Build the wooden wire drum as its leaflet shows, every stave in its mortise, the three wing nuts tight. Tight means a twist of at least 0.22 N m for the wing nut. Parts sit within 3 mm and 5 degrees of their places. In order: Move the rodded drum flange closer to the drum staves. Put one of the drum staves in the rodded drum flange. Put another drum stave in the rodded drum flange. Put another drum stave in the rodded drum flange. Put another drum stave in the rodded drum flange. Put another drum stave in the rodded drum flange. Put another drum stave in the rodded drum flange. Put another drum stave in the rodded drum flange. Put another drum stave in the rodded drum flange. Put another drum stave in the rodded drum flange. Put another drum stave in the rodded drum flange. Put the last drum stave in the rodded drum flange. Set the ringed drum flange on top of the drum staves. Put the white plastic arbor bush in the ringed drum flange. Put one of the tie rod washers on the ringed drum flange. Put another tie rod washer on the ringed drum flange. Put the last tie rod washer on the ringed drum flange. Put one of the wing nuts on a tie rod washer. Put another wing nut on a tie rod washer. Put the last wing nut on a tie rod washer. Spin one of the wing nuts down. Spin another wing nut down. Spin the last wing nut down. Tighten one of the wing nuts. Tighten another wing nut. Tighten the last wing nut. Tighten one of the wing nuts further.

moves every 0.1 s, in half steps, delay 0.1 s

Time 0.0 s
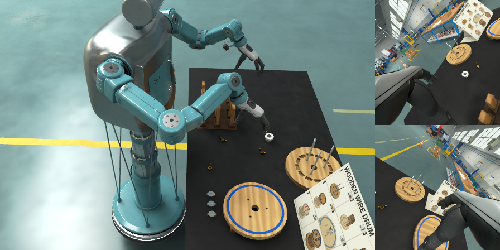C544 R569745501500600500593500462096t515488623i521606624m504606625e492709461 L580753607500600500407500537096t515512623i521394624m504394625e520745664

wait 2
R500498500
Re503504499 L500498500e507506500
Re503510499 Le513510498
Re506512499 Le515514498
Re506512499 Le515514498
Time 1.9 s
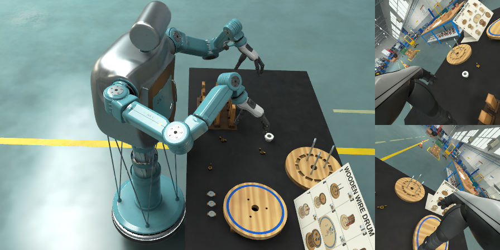C544 R569744501500600500593500462096t515488623i521606624m504606625e499723460 L580753607500600500407500538096t515512623i521394624m504394625e538759659

Re513520501 Le524500510
Re513520501 Le522498514
R500500500e512520503 Le521500511
R500502500e511518502 L500502500e518500509
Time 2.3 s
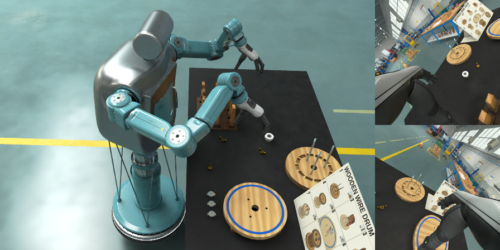C544 R569744501500600500593500463096t515488623i521606624m504606625e501726461 L580753607500600500407500537096t515512623i521394624m504394625e542759661

Re509514501 Le514498508
Re508512503 Le510498506
Re506510501 Le507500504
R500502500e504508500 Le505500503
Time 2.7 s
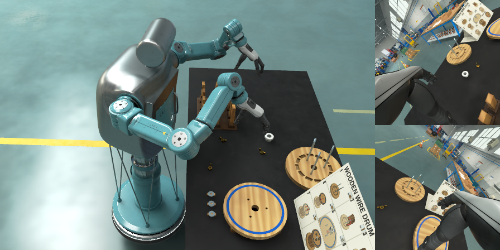C544 R568744501500600500593500462096t515488623i521606624m504606625e503730461 L580753607500600500407500537096t515512623i521394624m504394625e546759663

Re503508499
hold
hold
L500502500
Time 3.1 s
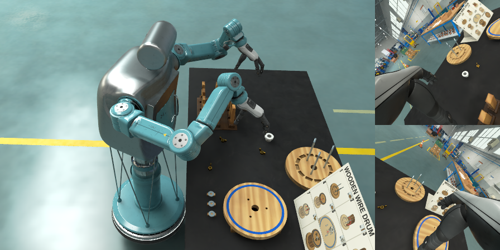C544 R569744501500600500593500462096t515488623i521606624m504606625e503730461 L580753607500600500407500538096t515512623i521394624m504394625e547759663

hold
hold
hold
B502499501
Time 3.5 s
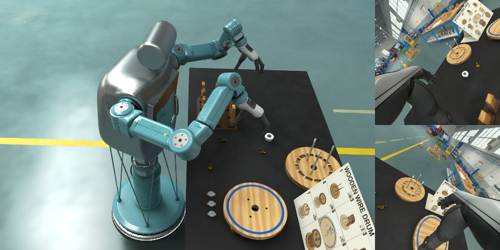C544 R569745501500600500593500462096t515488623i521606624m504606625e503730461 L580753607500600500407500538096t515512623i521394624m504394625e546759663

B510496509
B524490520
B535485529
B538484532
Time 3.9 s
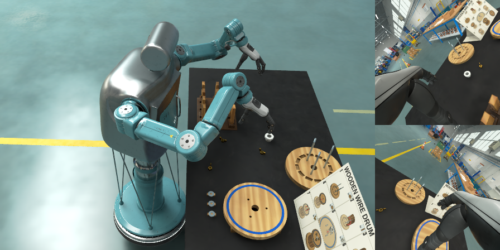C544 R576744501500600500594500466096t515488623i521606624m504606625e510730459 L583753607500600500406500534096t515512623i521394624m504394625e547759662

B531487526
B516493514
hold
hold
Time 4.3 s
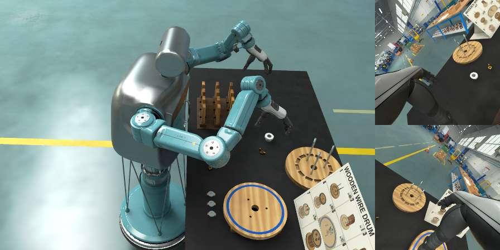C544 R590745500500600500596500472096t515488623i521606624m504606625e528730454 L590754607500600500404500528096t515512623i521394624m504394625e550759659

hold
hold
hold
hold
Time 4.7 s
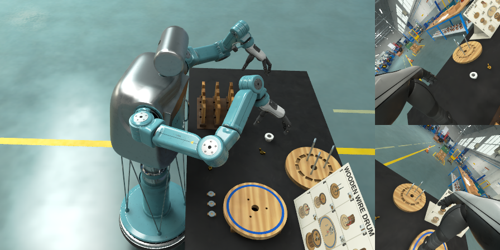C544 R588745501500600500596500472096t515488623i521606624m504606625e528730454 L589753607500600500404500528096t515512623i521394624m504394625e550759659

L513504480503508495500e502490501
L527510456506516490500e507480500
L539516437511522486500e516474493
L545520427513528482500e526484476
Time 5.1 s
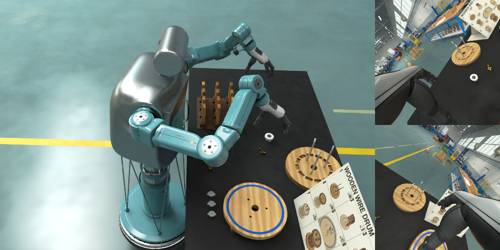C544 R588745501500600500596500472096t515488623i521606624m504606625e528730454 L593755601504600503406503535096t515512623i521394624m504394625e551757659

L549520420513530480500e532502459
L550520416513530480500
L550520416514532478500
L552522417514532478500
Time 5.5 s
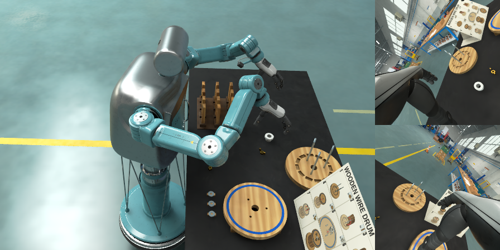C544 R588745501500600500596500472096t515488623i521606624m504606625e528730454 L605759583521597512418511557096t515512623i521394624m504394625e559757648

L552522417514532478500
L550522418514532478500
L550520418514532478500
L550522418513530480500
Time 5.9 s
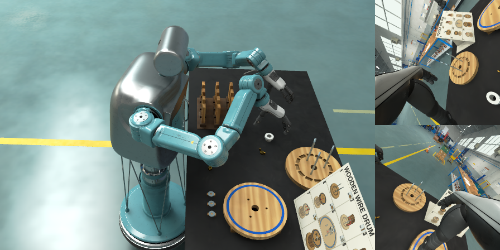C544 R588745501500600500596500472096t515488623i521606624m504606625e528730454 L615763569536592515433515573096t515512623i521394624m504394625e563759640

L550522418514530481500
L550522418515532479500
L550520418514532478500
L550522418514532478500
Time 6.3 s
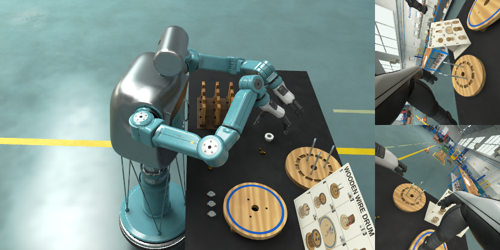C544 R588745501500600500596500472096t515488623i521606624m504606625e528730454 L626767552551585515452514587096t515512623i521394624m504394625e567761628

L552522419514532478500
L552522419514532478500
L552522419513532480500
L552522419513532480500
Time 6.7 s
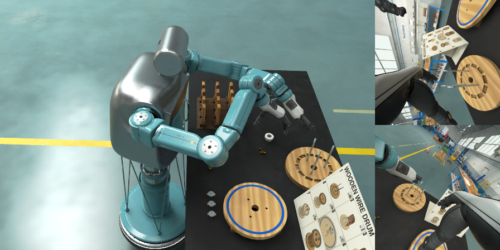C544 R588745501500600500596500472096t515488623i521606624m504606625e528730454 L639772533567574509478509597096t515512623i521394624m504394625e570760612

L551522421513532480500
L549520425513530480500
L538520439511524483500
L526516457507516488500
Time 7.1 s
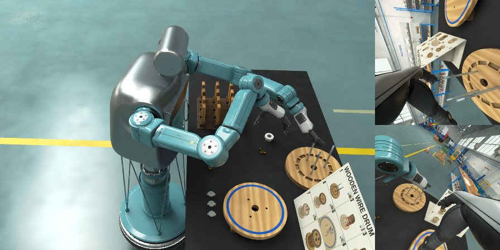C544 R588745501500600500596500472096t515488623i521606624m504606625e528730454 L648776519576565501497502600096t515512623i521394624m504394625e570757600

L514510478503508492500
hold
hold
hold
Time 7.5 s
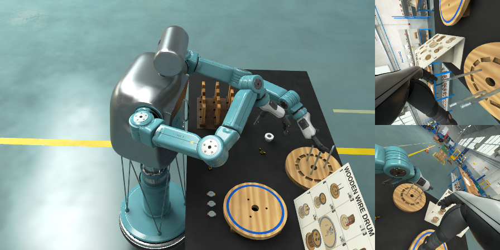C544 R588745501500600500596500472096t515488623i521606624m504606625e528730454 L651777515579561498502500600096t515512623i521394624m504394625e569756594

hold
L502516501
L502534501
L502546501
L500550500
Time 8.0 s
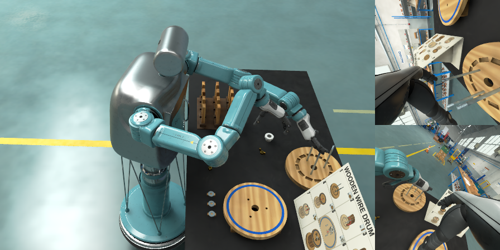C544 R588745501500600500596500472096t515488623i521606624m504606625e528730454 L651782515579561498502501600096t515512623i521394624m504394625e569758593

L500550500
L500550500
L500544500
L500536500
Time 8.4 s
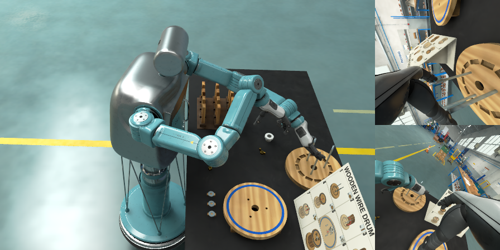C544 R588745501500600500596500472096t515488623i521606624m504606625e528730454 L651792515579561498502500600096t515512623i521394624m504394625e567763593

L500520500
L500508500
hold
hold
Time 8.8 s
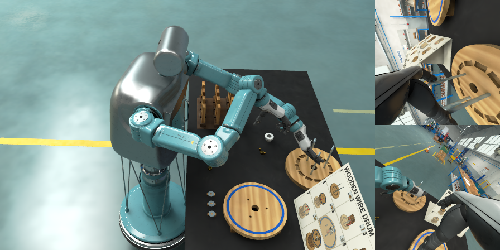C544 R588745501500600500596500472096t515488623i521606624m504606625e528730454 L651796515579561498502500600096t515512623i521394624m504394625e567764592

hold
Lt500496501i500505501m500505500
hold
Lt500496501i500505501m500505500
Lt500494500i500505500m500505500
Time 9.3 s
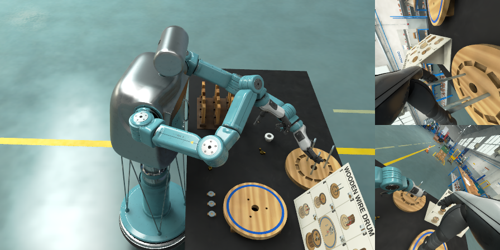C544 R588745501500600500596500472096t515488623i521606624m504606625e528730454 L651796515579561498502500600094t515508624i521400625m504399625e567764592

Lt500494500i500505500m500505500
Lt500495500i500502500m500505500
Lt500501500i500499500m500505500
Lm500505500
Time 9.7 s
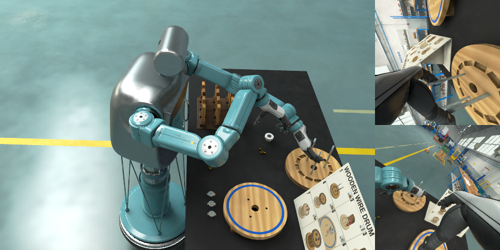C544 R588745501500600500596500472096t515488623i521606624m504606625e528730454 L651796515579561498502500600085t516504624i521402625m504405625e567764592

Lm500505500
Lm500505500
Lm500505500
Lm500505500
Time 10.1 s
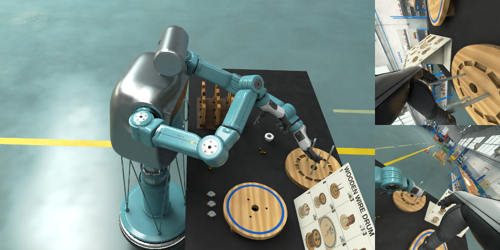C544 R588745501500600500596500472096t515488623i521606624m504606625e528730454 L651796515579561498502500600084t516506624i521401625m504411625e567764592

Lm500505500
Lt500492501i500505501m500502500
Lt500475502i500516502m500506499
Lt501460499i499525501m500512498
Lt502457496i499528500m500514497
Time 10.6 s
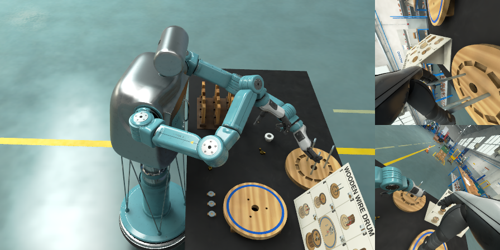C544 R588745501500600500596500472096t515488623i521606624m504606625e528730454 L651796515579561498502500600078t515502625i521403626m504414625e567764592

L498496499t502457496i499530500m500514498
L498482499
L498466499
L498450499
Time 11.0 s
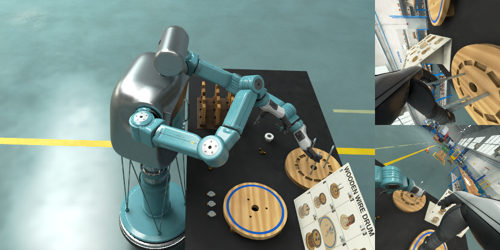C544 R589745501500600500596500472096t515488623i521606624m504606625e528730454 L651794515579562499502500600075t517501625i522404626m504416624e567763593

L498444499
L498426499
L498410499t498458496e515452507
L497392501
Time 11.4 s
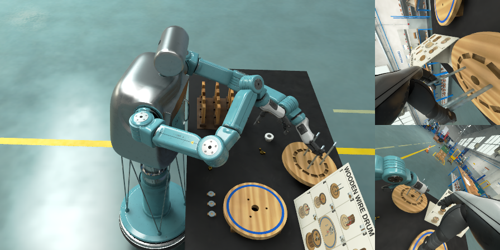C544 R589745501500600500596500472096t515488623i521606624m504606625e528730454 L651780515579561498502500600075t519501625i521405626m504417624e569757594

L499386502t496458496m500511499
L499380502
L497382501
L493386512
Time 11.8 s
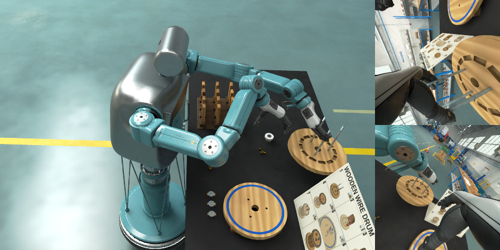C544 R589745501500600500596500472096t515488623i521606624m504606625e528730454 L651760515579561498502500600075t517501625i521405626m504416625e571747593

L487394529
L477418561500500500500
L468448586
L463482602
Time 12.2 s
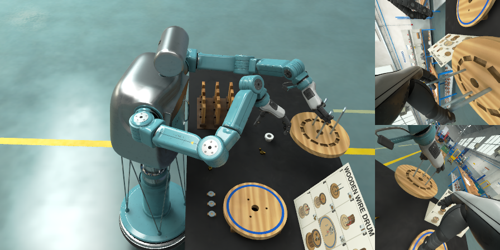C544 R589745501500600500596500472096t515488623i521606624m504606625e528730454 L647740526579561498502500600075t517500625i521405626m504416625e572739602

L461506605e497526618
L460518607t497458496i499528500m501512499e489532613
L460522607e479530609
L461522605
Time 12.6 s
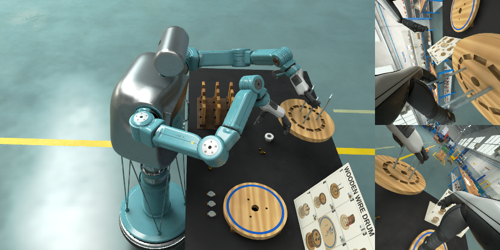C544 R589745501500600500596500472096t515488623i521606624m504606625e528730454 L639743548579561498502500600075t516500625i522405626m505416625e570745626

L461522605
L461522605
L460522607
L458520606
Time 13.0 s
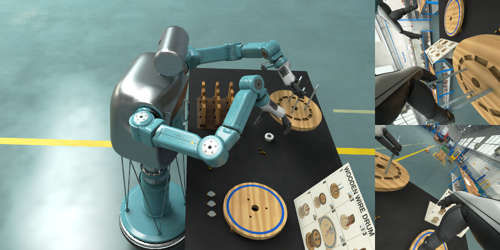C544 R589745501500600500596500472096t515488623i521606624m504606625e528730454 L632747567579561498502500600075t515500625i522405626m505416625e564749642

L461520605
L461520605
L461522605
L461520605
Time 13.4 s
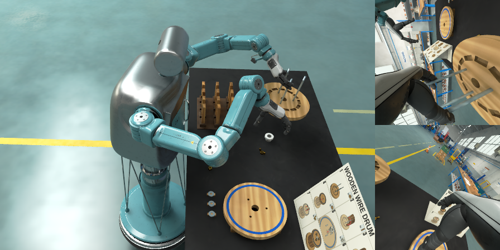C544 R589745501500600500596500472096t515488623i521606624m504606625e528730454 L623752591579561498502501600075t515500625i522405626m505416625e545749666

L461520605
L461520605
L459520604t499459496
L459520604e397432533
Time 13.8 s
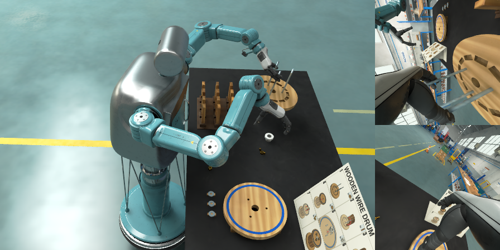C544 R589745501500600500596500472096t515488623i521606624m504606625e528730454 L615757613579561498502500600075t515500625i522405626m505416625e522737680

L461518605
L463516606
L461518605
L459518604
